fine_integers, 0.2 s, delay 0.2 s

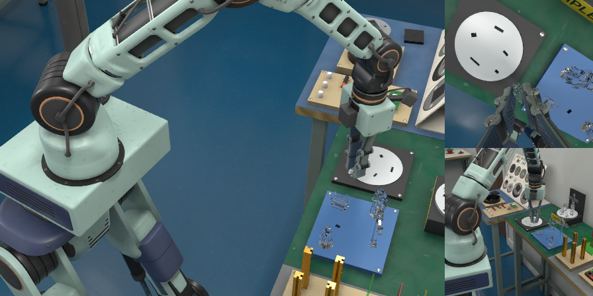R 413 369 73, 0 -1 -100, 84 -55 0, 14. Base. Camera 731 -580 1034, -41 60 -69, 83 55 -2
41283,36922,7294,27563,14948,-97,1406,0,0,0

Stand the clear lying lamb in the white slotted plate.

40577,40641,7203,24878,19074,-3,0,0,1,0
